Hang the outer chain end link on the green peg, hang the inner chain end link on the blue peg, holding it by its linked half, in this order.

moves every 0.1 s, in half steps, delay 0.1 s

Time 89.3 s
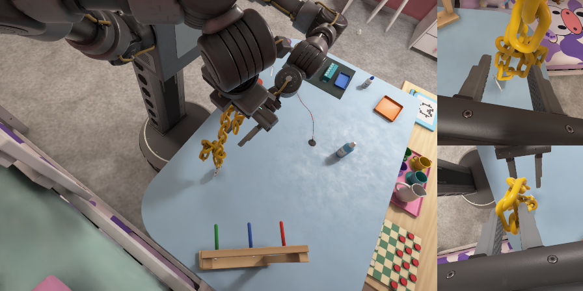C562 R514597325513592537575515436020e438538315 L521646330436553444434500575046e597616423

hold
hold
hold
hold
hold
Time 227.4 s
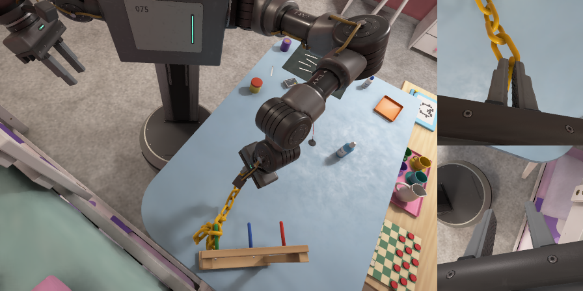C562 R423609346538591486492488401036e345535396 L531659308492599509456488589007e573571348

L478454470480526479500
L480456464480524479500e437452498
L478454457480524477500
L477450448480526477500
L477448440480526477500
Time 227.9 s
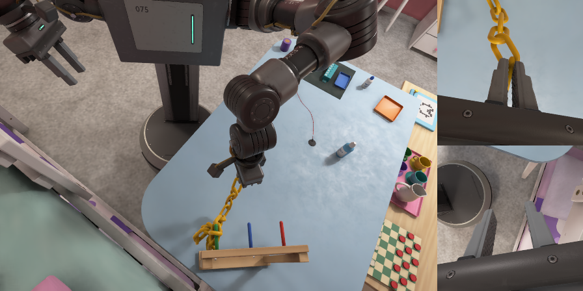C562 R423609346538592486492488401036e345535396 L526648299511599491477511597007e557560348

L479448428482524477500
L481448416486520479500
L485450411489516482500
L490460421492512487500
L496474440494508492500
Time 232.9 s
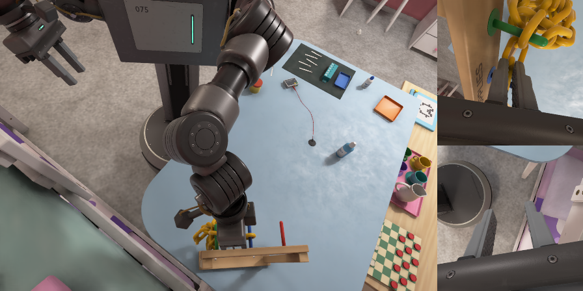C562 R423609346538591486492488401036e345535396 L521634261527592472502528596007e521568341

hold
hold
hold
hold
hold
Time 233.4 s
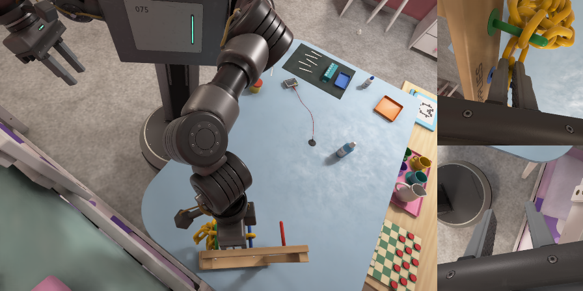C562 R423609346538591486492488401036e345535396 L521634261527592472502528596007e521568341

hold
hold
hold
hold
hold
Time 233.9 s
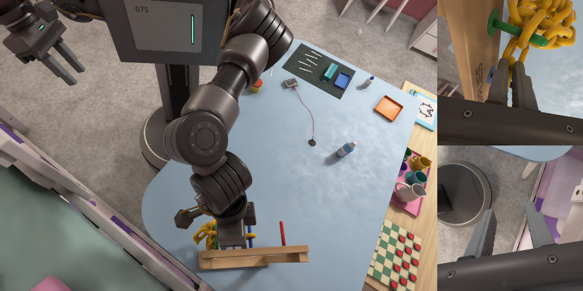C562 R423609346538591486492488401036e345535396 L521634261527592472502528596007e521568341

hold
hold
hold
hold
L500500500500500500513
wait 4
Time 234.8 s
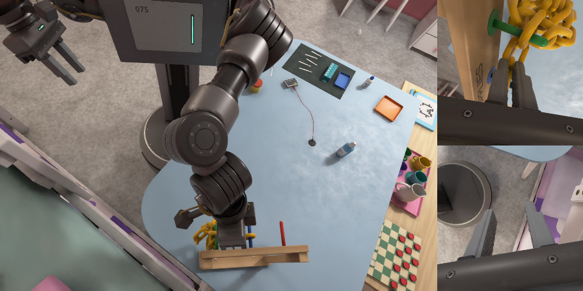C562 R423609346538591486492488401036e345535396 L521634261527592472502528596009e521568341

hold
L500498500
L499488504
L495474509500500500506
L489460522
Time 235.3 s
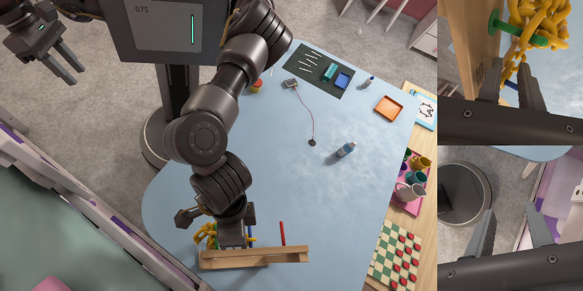C562 R423609346538591486492488401036e345535396 L521633261527592472502528596020e521567341

L485454539500500500518
L486456561
L488464580500498500521
L490468589e555430545
L489470591502500501512e545430550
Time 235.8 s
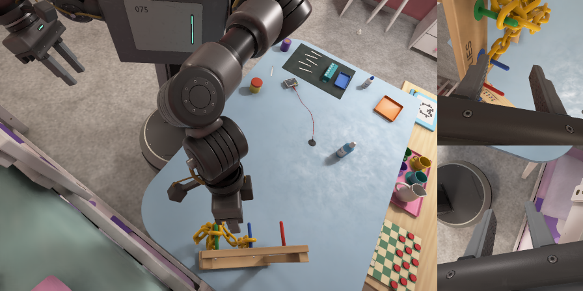C562 R423609346538591486492488401036e345535396 L518623275527592472501529596061e530551350

L490474577e532446544
L492482556502500501500
L496492530
L501498511
hold
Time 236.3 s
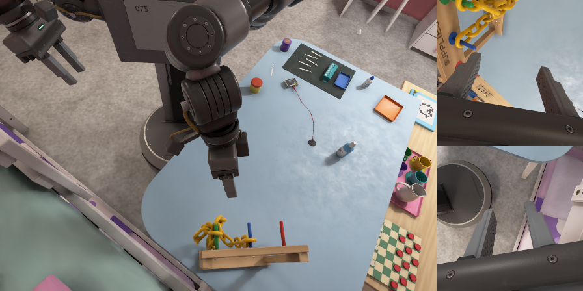C562 R423609346538591486492488401036e345535396 L516618290527592472502529596070e536543356

hold
hold
hold
hold
hold
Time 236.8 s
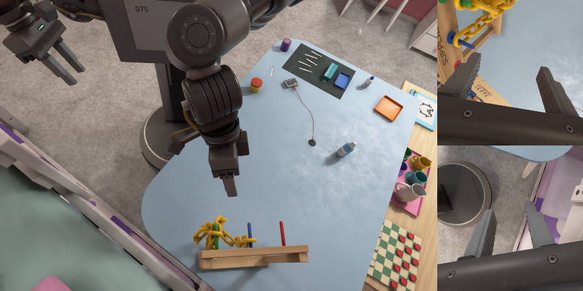C562 R423609346538591486492488401036e345535396 L516618290527592473502528596070e535543356

hold
hold
hold
hold
hold
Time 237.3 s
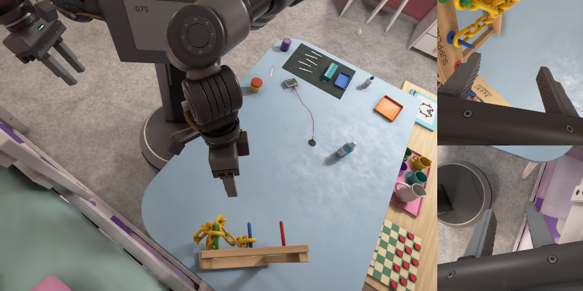C562 R423609346538591486492488401036e345535396 L516618290527592473502528596070e535543356

hold
hold
hold
hold
hold
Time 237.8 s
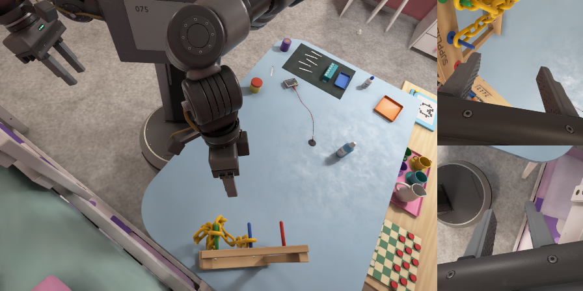C562 R423609346538591486492488401036e345535396 L516618290527592473502528596070e535543356

hold
hold
hold
hold
hold
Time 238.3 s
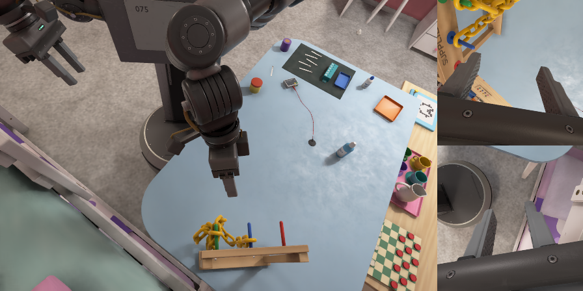C562 R423609346538591486492488401036e345535396 L516618290527592473502528596070e535543356

done
